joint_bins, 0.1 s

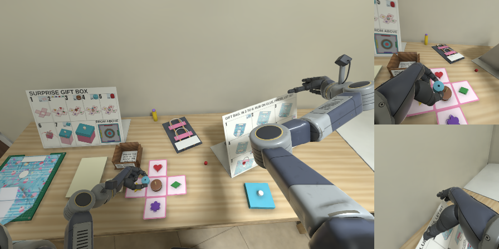R joints 1 73 68 64 -11 -67 4, 712 -425 1093, 62 54 -57, 65 -76 0, 96, tips 15 -12 123, 21 106 124, 4 106 125, -13 107 122, -28 104 102. L joints 6 -17 21 106 57 -64 -11, 394 192 835, 15 -69 -71, -98 -21 -1, 14, tips 15 -27 124, 15 -66 125, 7 -45 63, -10 -43 55, -22 -41 50. Torso joints 609. Base. Camera 113 4 1471, 69 4 -73, 5 -100 0

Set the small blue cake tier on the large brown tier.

128 128 128 128 128 128 128 255 128 128 128 128 128 128 128 128 128 128 128 128 128 128 128 128 128 128 128 128 128 128 0 128 128 128 128 128 128 128 128 128 128 128 128 128 128 128 128 128 128 128
